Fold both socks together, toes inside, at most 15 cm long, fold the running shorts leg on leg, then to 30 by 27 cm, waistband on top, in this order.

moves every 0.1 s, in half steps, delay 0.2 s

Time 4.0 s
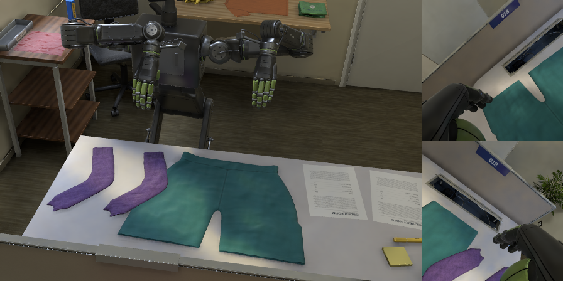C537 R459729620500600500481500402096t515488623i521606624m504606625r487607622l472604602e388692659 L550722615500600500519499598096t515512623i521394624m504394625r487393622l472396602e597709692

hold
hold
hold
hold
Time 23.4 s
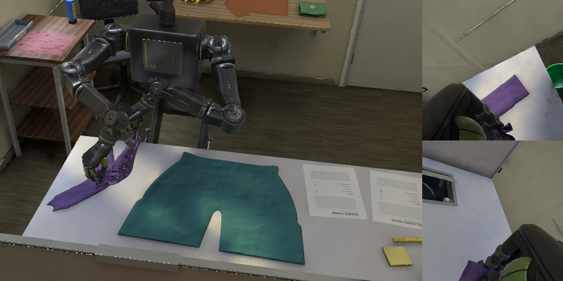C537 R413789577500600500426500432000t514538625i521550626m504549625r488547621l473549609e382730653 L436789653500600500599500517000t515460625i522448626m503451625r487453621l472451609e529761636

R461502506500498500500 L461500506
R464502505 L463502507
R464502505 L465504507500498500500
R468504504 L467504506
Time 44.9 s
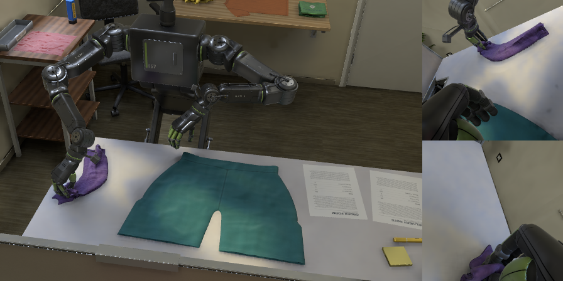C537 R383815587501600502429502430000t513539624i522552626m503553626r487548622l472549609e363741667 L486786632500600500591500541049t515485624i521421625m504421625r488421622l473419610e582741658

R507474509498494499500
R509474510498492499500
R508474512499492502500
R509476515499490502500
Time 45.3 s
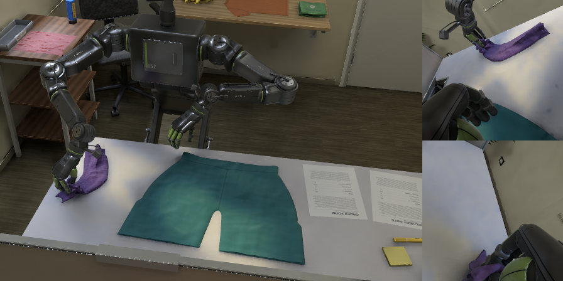C537 R385810588501600501431502428000t513539624i522552626m503553626r487547622l472549609e361738668 L486786632500600500591500541049t515485624i521421625m504421625r488421622l473419610e582741658

R509476515499490502500
R511478515498488499500
R512480518498486499500
R513480520497484501500
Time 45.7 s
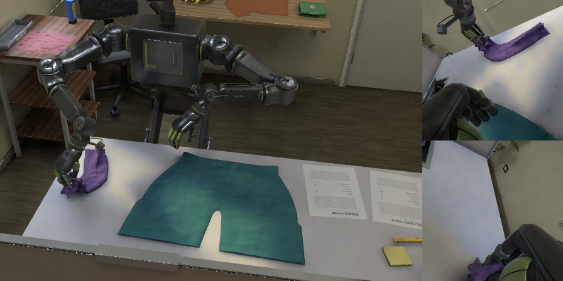C537 R387805591500600500438500422000t513539624i522552626m503553626r487547622l472549609e358736670 L486786632500600500591500541049t515485624i521421625m504421625r488421622l473419610e582741658

R514480523497482503500
R518480525497478503500
R519480527497476501500i495469483
R518482529496474500500
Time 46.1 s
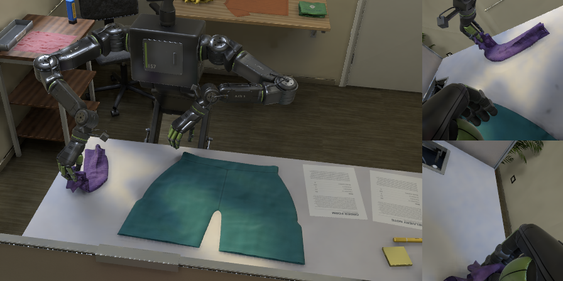C537 R390801595499600498447498415000t513540624i522552626m503553626r487547622l472549609e354734674 L486786632500600500591500541049t515485624i521421625m504421625r488421622l473419610e582741658

R516484530495472502500
R515484532495472502500
R514486534493472501500
R514490536493472501500
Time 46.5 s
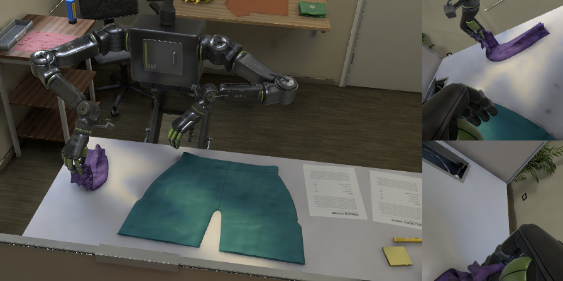C537 R394797602498600494468493405000t513540624i522552626m503553626r487547622l472549609e349732680 L486786632500600500591500541049t515485624i521421625m504421625r488421622l473419610e582741658

R512494535493474501500
R509498536492476499500
R507502537492478499500
R504504538489478500500
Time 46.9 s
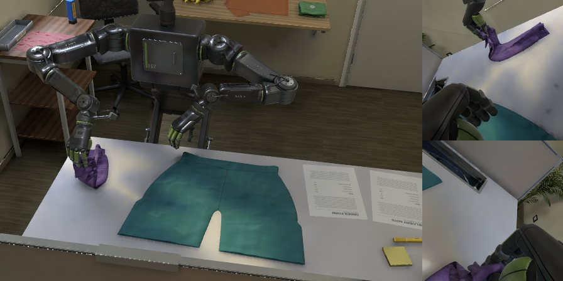C537 R397796608498599488485488402000t513540624i522552626m503553626r487547622l472549609e344732687 L486786632500600500591500541049t515485624i521421625m504421625r488421622l473419610e582741658

R504508538487478499500
R503510540487480499500
R506510539487482499500
R510510530490486498500e488538545
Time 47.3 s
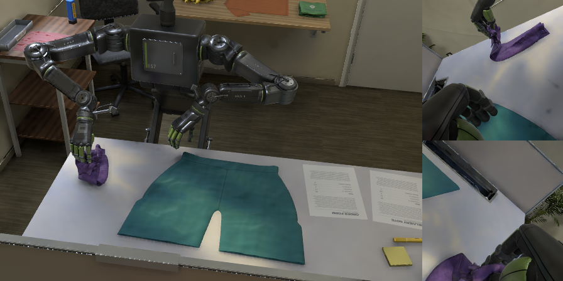C537 R398798616501598480502480402000t513540624i522552626m503553626r487547622l472549609e339734697 L485786632500600500591500541049t515485624i521421625m504421625r488421622l473419610e582741658

R504508521493490497500e494562552 Le501494498
R502506516494492498500e500570554
R500504517494494500500e505572556
R499506519494494500500e511572558
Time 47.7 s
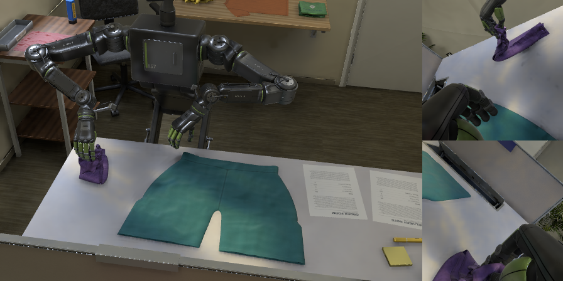C537 R399800621504596473511473404000t513540624i522552626m503553626r487547622l472549609e338745708 L486786632500600500591500541049t515485624i521421625m504421625r488421622l473419610e582740658

R499508519492494499500e517568561
R501508518492494499500e521562556
R503512520492492499500e524558557
R500516522493494497500e527556561
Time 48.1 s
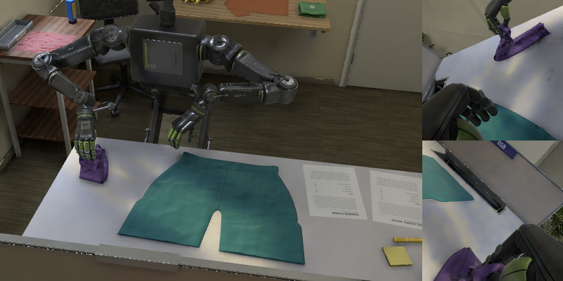C537 R399802625506595468516468407000t513540624i522552626m503553627r487547622l472549609e341760720 L485786632500600500591500541049t515485624i521421625m504421625r488421622l473419610e582740658

R496516520493496497500e527546556
R494516519492496499500e522532548
R496518516492496499500e518524540
R498518514494496500500e519520533
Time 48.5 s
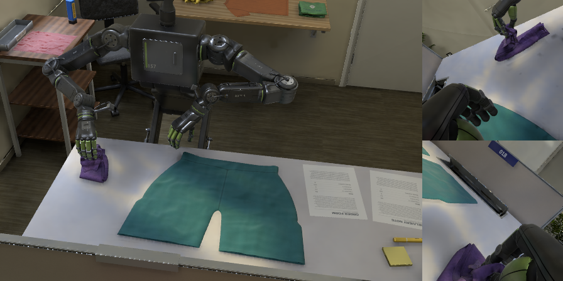C537 R399806630509592463520462410000t513540624i522552626m503553627r487547622l472549609e347769732 L485786632500600500591500541049t515485624i521421625m504421625r488421622l473419610e582740658

R499514513496498500500e517516528
R498510510496500499500e514512523
R500506506e507508514
Re503502503
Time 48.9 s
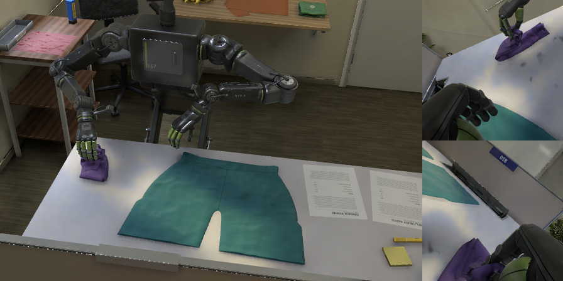C537 R399809632510591460521459411000t513540624i522552626m503553627r487547622l472549609e351773739 L485786632500600500591500541049t515485624i521421625m504421625r488421622l473419610e582740658

hold
hold
hold
R500498500
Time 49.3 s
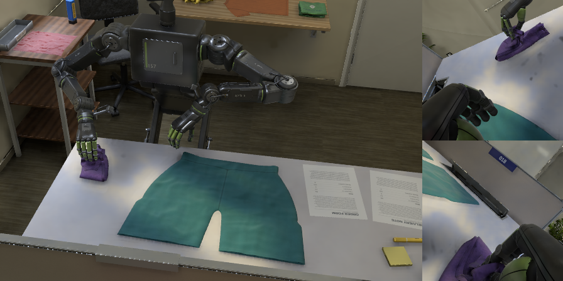C537 R399809632510591459521458412000t513540624i522552626m503553627r487547622l472549609e351774739 L485786632500600500591500541049t515485624i521421625m504421625r488421622l473419610e582740658

hold
R498500499
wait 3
R502502501
R503504503
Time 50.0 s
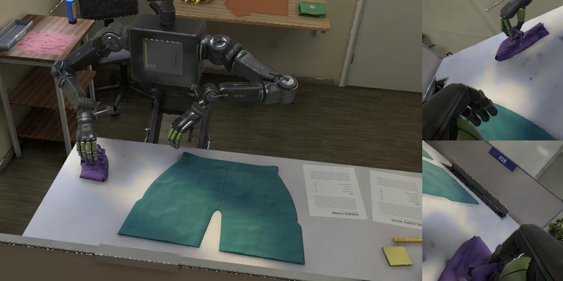C537 R399810632510591459521458412000t513540624i522552626m503553627r487547622l472549609e351773739 L485786632500600500591500541049t515485624i521421625m504421625r488421622l473419610e582740658

R505506504
R505506504e512514507
R505508504e514516508
R504506501e510512506
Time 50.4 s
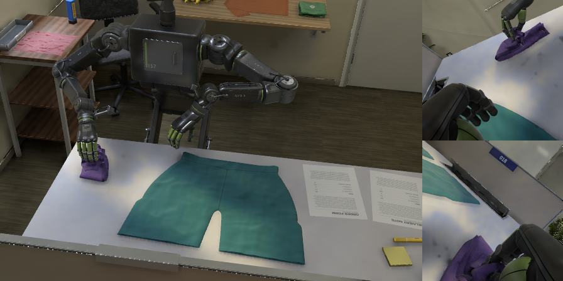C537 R399811633510591459521458412000t513540624i522552626m503553627r487547622l472549609e352775740 L485786632500600500591500541049t515485624i521421625m504421625r488421622l473419610e582740658

R502502501
hold
hold
R501500503502500501500t510547469i495469483l500501500
R500500504506500502500t507533482i497482491m501493494r499508501l498508501
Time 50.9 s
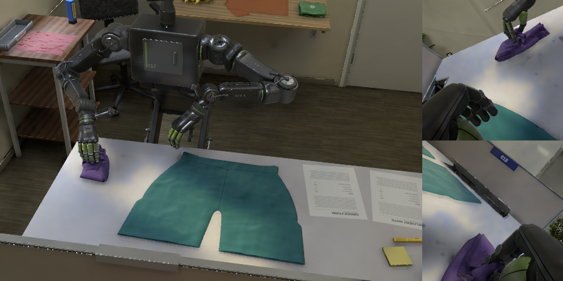C537 R400812633510591459521458412000t513540624i522552626m503553627r487547622l472549609e354777741 L485786632500600500591500541049t515485624i521421625m504421625r488421622l473419610e582740658

R500498506507500503500t503500498i499506499m501512499r499518501l498520502
R500498506509500504500t502475501i500523500m501519499r499526501l500526501
R500498506510500502500t502470501i499525498m501522499r500523499l502522499
R500498504508500501500t501474500i498521498m500516499r502513499
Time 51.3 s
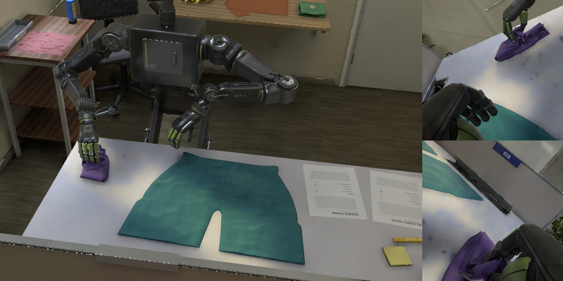C537 R400812634508593464521463409012t514536624i522562626m504565625r486565623l470568611e353776739 L486786632500600500591500541049t515485624i521421625m504421625r488421622l473419610e582740658

R500498504508502501500t500491499i498508499m500507500r502507499l501507499
R500498506508502501500t500499500i499501500l501503499
R500498506507500503500
R500498504507500503500
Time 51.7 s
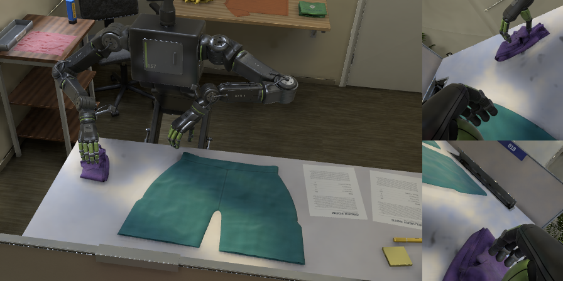C537 R400812635507595470521470407052t515513624i521581625m504579625r488580622l472581610e351775737 L486786632500600500591500541049t515485624i521421625m504421625r488421622l473419610e582740658

R500498504508500501500t500501500
R500498506510502502500
R500498506510502502500
R500498504508500501500
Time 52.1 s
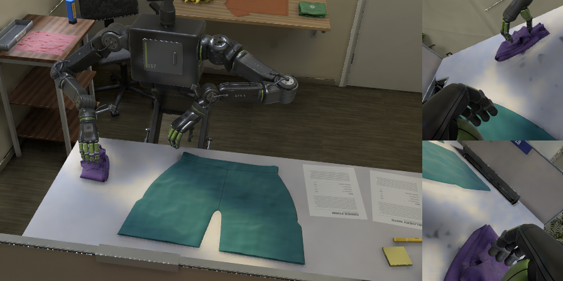C537 R399812637505597477521476405050t515514624i521580625m504579625r488580622l473582609e350774735 L485786632500600500591500541049t515485624i521421625m504421625r488421622l473419610e582740658

R500498504507500503500
R500498506507502503500
R500498504508502501500
R500498504508500501500
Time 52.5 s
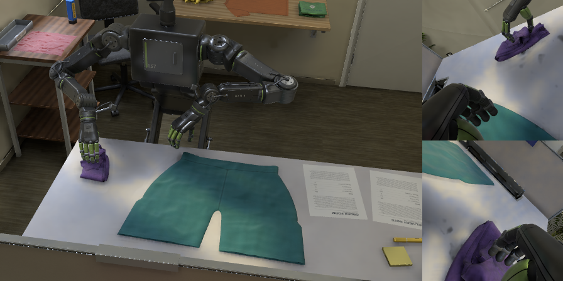C537 R399812638503598483520482404050t515514624i521580625m504579625r488580622l473582609e350774733 L485786632500600500591500541049t515485624i521421625m504421625r488421622l473419610e582740658

hold
hold
hold
R499498502504500501500
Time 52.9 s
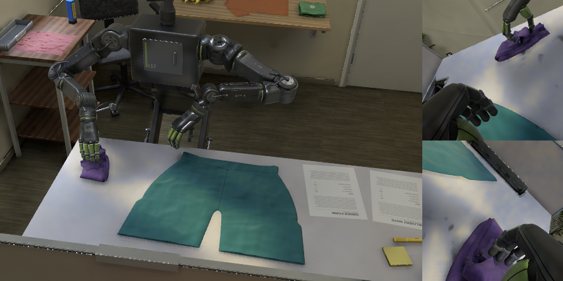C537 R399812638503599486520486403050t515514624i521580625m504579625r488580622l473582609e350773731 L485786632500600500591500541049t515485624i521421625m504421625r488421622l473419610e582740658

R499498502508500501500
R500500500512500503500
R500500500512500503500
R501498503512500503500
R501498507512500503500
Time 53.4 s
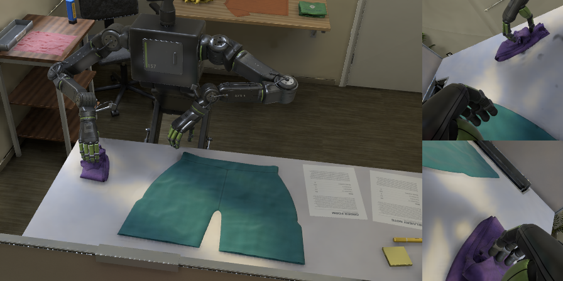C537 R399812639501600493520493402050t515514624i521580625m504579625r488580622l473582609e350774727 L485786632500600500591500541049t515485624i521421625m504421625r488421622l473419610e582740658

R499498508510500502500
R498498510508500501500
R497498512
R500498515
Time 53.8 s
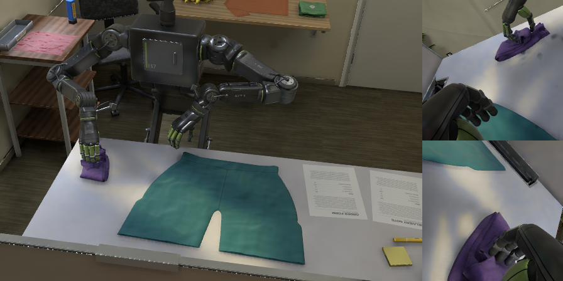C537 R399812641500600502520502402050t515514624i521580625m504579625r488580622l473582609e349773725 L486786632500600500591500541049t515485624i521421625m504421625r488421622l473419610e582740658

R499500519
R496498520502500501500
R497498523
R497498523
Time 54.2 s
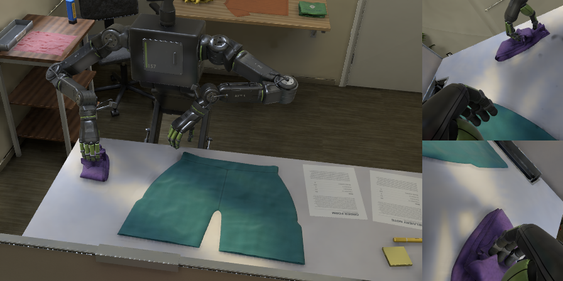C537 R398813644499600503520503402050t515514624i521580625m504579625r488580622l473582609e348771727 L485786632500600500591500541049t515485624i521421625m504421625r488421622l473419610e582740658

R497498523
R497498525
R497498525
R497498523
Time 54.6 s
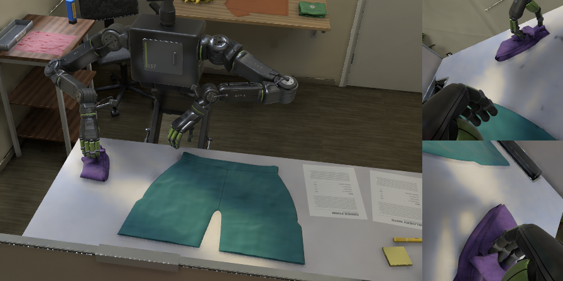C537 R398812649499600503520503402050t515514624i521580625m504579625r488580622l473582609e346768731 L485786632500600500591500541049t515485624i521421625m504421625r488421622l473419610e582740658

R499500519
R498500514
R499498508
R499498504
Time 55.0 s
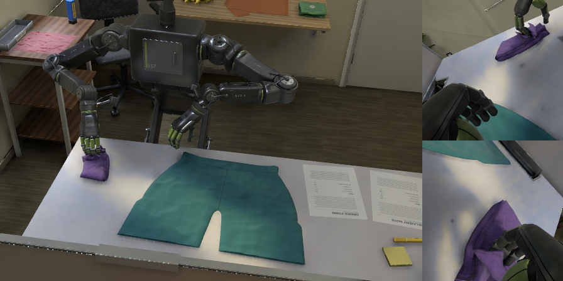C537 R397813653499600503520503402050t515514624i521580625m504579625r488580622l473582609e344765735 L485786632500600500591500541049t515485624i521421625m504421625r488421622l473419610e582740658

hold
hold
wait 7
R502490501
R502480501e498498499
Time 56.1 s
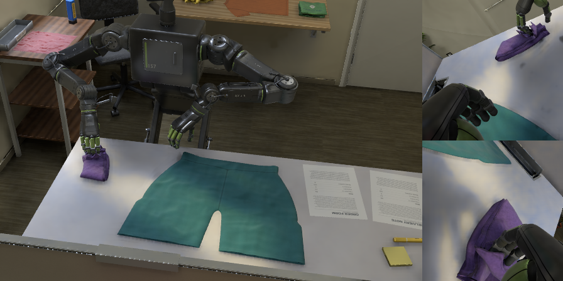C537 R397812654499600503520503402050t515514624i521580625m504579625r488580622l473582609e344764735 L485786632500600500591500541049t515485624i521421625m504421625r488421622l473419610e582740658

R500474500498500499500e498496499
R501472498
R501472498
R500470494498500499500
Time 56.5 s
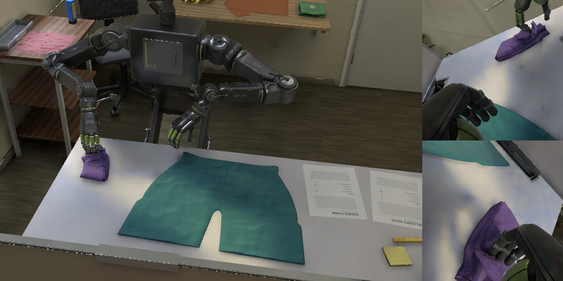C537 R397808654500600503520503402050t515514624i521580625m504579625r488580622l473582609e343763735 L485786633500600500591500541049t515485624i521421625m504421625r488421622l473419610e582740658

R502470486498504499500
R502470479498508499500
R506472470498510499500
R509474463497512501500
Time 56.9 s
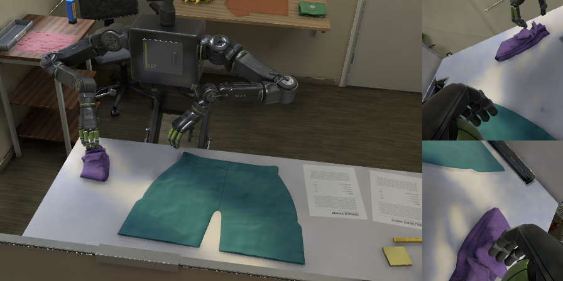C537 R398801650500600501517501401050t515514624i521580625m504579625r488580622l473582609e343764731 L485786632500600500591500541049t515485624i521421625m504421625r488421622l473419610e582740658

R508480458499514502500
R504486458500516500500
R504492458500516500500
R503498460500514500500
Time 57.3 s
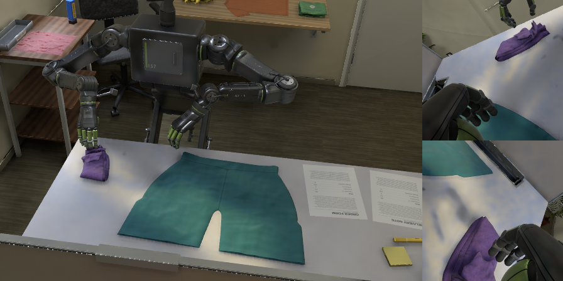C537 R399797643500600501508501400050t515514624i521580625m504579625r488580622l473582609e348771720 L486786632500600500591500541049t515485624i521421625m504421625r488421622l473419610e582740658

R504500458498514499500
R504500458497514501500e529524460
R503500460499514502500e531522461
R501502460500514500500
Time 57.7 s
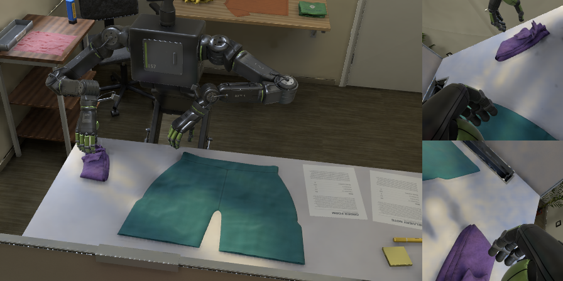C537 R399797633500600500497500400050t515514624i521580625m504579625r488580622l473582609e354776711 L485786632500600500591500541049t515485624i521421625m504421625r488421622l473419610e582740658

R501502460500514500500
R501504460500514500500
R500506461500514500500
R500508463499514502500
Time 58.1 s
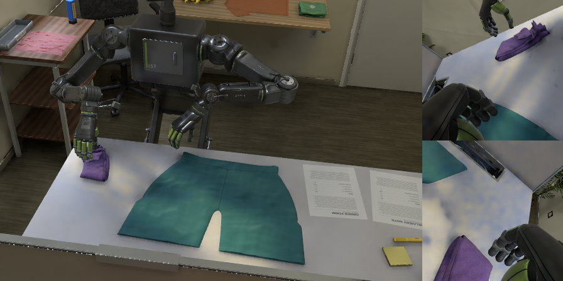C537 R400798624500600501486501401050t515514624i521580625m504579625r488580622l473582609e359779702 L486786632500600500591500541049t515485624i521421625m504421625r488421622l473419610e582740658

R501508466497512501500
R500508468498510499500e506490474
R501508470500510500500e504490474
R498508473500510500500e509496478
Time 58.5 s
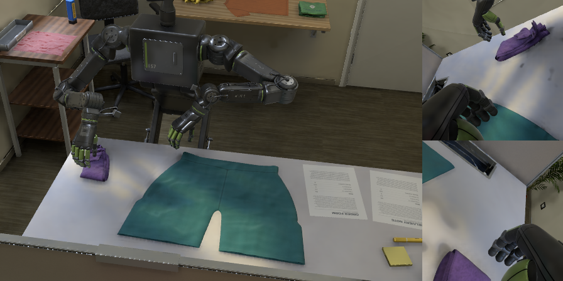C537 R400800615500600500476500403050t515514624i521580625m504579625r488580622l473582609e363779696 L486786632500600500591500541049t515485624i521421625m504421625r488421622l473419610e582740658

R500508478500508500500e509498482
R499506482500508500500e506494485
R499502491e501496492
R501500498
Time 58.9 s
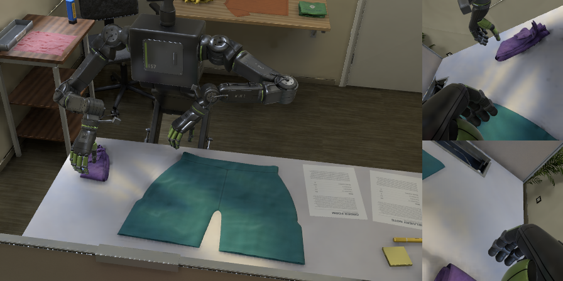C537 R400802609500600501470501405050t515514624i521580625m504579625r488580622l473582609e364778692 L486786632500600500591500541049t515485624i521421625m504421625r488421622l473419610e582740658

hold
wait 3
R499498504
hold
hold
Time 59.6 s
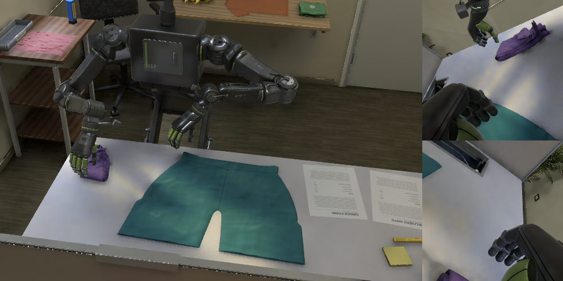C537 R400803609500600501468501405050t515514624i521580625m504579625r488580622l473582609e364777691 L486786632500600500591500541049t515485624i521421625m504421625r488421622l473419610e582740658

hold
R497496507497496501500
R497492514497492501500
R498490521496490500500
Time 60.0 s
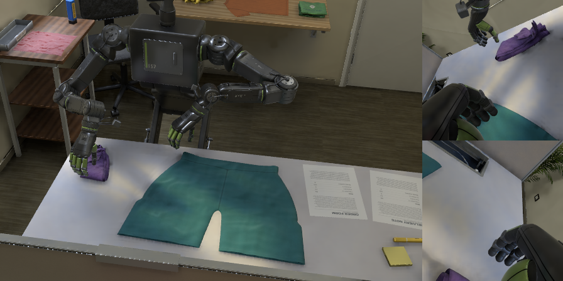C537 R399803609500600500469500405050t515514624i521580625m504579625r488580622l473582609e364777692 L486786632500600500591500541049t515485624i521421625m504421625r488421622l473419610e582740658

R497490523496488500500
R497490525497488501500
R496490526496486500500
R495490528496486500500
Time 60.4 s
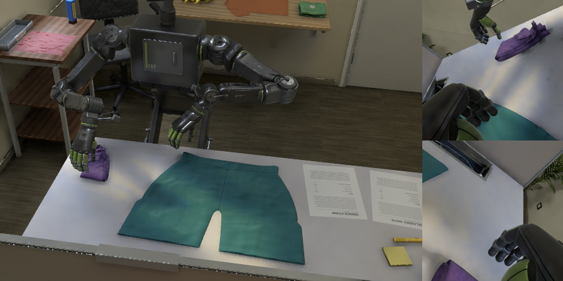C537 R399801614499600497479497402050t515514624i521580625m504579625r488580622l473582609e359776697 L486786632500600500591500541049t515485624i521421625m504421625r488421622l473419610e582740658

R494488530496486500500
R495488533496484500500
R495490535494484500500
R494492536494484500500
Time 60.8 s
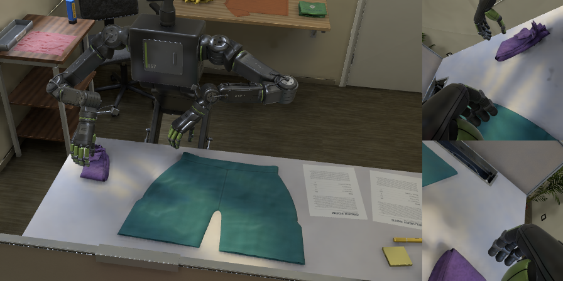C537 R398799620499600494489494401050t515514624i521580625m504579625r488580622l473582609e354773704 L486786632500600500591500541049t515485624i521421625m504421625r488421622l473419610e582740658

R493492538494484500500e475484546
R493494538494486500500
R493496538494486500500
R492496540494486500500
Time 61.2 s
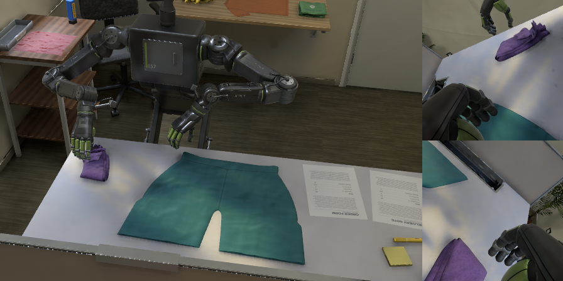C537 R397798627500599489501489401050t515514624i521580625m504579625r488580622l473582609e348769714 L485786632500600500591500541049t515485624i521421625m504421625r488421622l473419610e582740658

R492498542492486499500
R490500546492488499500
R489502549492488499500
R491502550492488499500
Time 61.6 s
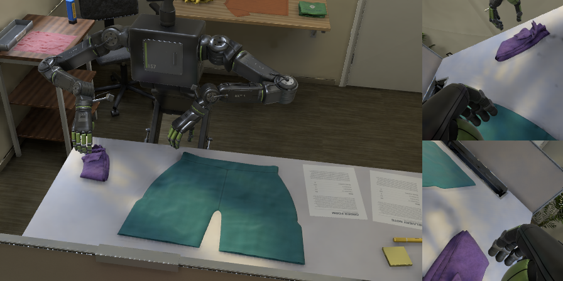C537 R395797637502598482512482402050t515514624i521580625m504579625r488580622l473582609e341760726 L485786632500600500591500541049t515485624i521421625m504421625r488421622l473419610e582740658

R492502546493488497500
R492502540493490497500
R492504536494492500500
R495504528496494499500e493450519
